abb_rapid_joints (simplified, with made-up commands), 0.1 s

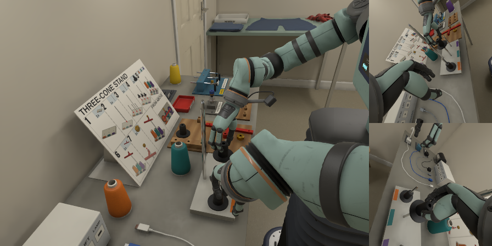R joints 57 16 -55 103 67 -90 53, 403 107 160, -1 1 -100, 57 82 1, 19, tips 13 23 104, 20 55 105, 5 55 105. L joints 60 108 -77 129 117 -33 -17, 358 321 202, -1 0 -100, -66 75 0, 32, tips 13 -17 105, 20 -62 106, 5 -62 105. Torso joints 301. Base. Camera 325 627 587, 28 -78 -55, -95 -29 -7
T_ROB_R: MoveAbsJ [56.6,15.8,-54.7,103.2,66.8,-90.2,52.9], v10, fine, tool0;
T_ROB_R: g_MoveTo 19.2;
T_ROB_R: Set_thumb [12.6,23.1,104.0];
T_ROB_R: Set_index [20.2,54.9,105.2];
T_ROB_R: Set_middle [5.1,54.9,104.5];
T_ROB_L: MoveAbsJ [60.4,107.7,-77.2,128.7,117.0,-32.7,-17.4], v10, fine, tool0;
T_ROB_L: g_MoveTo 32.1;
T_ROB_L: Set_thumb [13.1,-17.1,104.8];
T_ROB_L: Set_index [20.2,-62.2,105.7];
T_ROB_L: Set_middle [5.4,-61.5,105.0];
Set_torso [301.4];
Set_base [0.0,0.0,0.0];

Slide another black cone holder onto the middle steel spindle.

T_ROB_R: MoveAbsJ [55.5,15.9,-54.8,103.2,65.7,-88.6,52.0], v50, fine, tool0;
T_ROB_R: g_MoveTo 4.6;
T_ROB_R: Set_thumb [13.6,33.0,101.2];
T_ROB_R: Set_index [18.8,49.2,103.5];
T_ROB_R: Set_middle [5.0,51.4,103.8];
T_ROB_L: Set_thumb [13.0,-17.3,104.8];
T_ROB_L: Set_index [19.9,-62.6,105.5];
T_ROB_L: Set_middle [5.1,-62.2,104.9];
Set_base [0.0,0.1,0.0];
